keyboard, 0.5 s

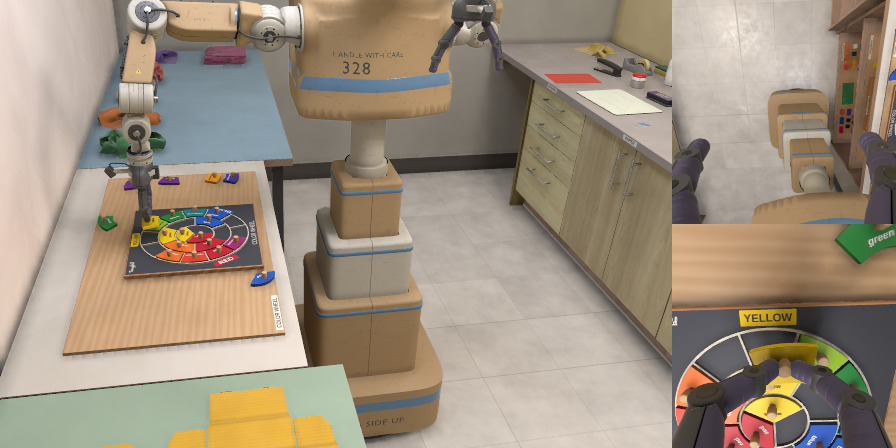R -456 814 1473, 0 100 0, -11 0 99, 6, tips 0 -11 145, 0 12 146. L 292 389 1400, 0 100 0, -98 0 -18, 126, tips 0 75 146, 0 -74 147. Base. Camera 897, 1 49 87, 100 -3 0

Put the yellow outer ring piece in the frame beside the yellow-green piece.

R> a1 f19 s15 e1 x6
